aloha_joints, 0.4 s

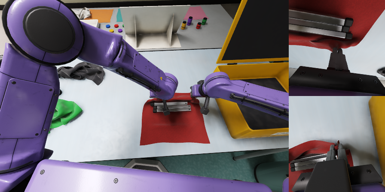R joints 94 63 73 123 -96 -77 84, 499 -212 70, 41 4 -91, 10 -99 0, 11. L joints 131 -9 43 103 -67 -49 118, 479 -29 70, 42 5 -91, -10 100 0, 2. Torso joints 652. Base. Head 6 57. Camera 119 6 614, 54 5 -84, 10 -100 0
[2.285, -0.161, 0.758, 1.802, -1.174, -0.854, 2.067, 0.02, 1.646, 1.096, 1.281, 2.151, -1.667, -1.347, 1.458, 0.12, 0.652, 0.000, 0.000, 0.000, 0.098, 1.001]

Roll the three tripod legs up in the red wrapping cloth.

[2.320, -0.126, 0.716, 1.864, -1.189, -0.832, 2.118, 0.02, 1.641, 0.995, 1.290, 2.091, -1.653, -1.320, 1.429, 0.06, 0.652, 0.000, 0.000, -0.034, 0.095, 0.998]
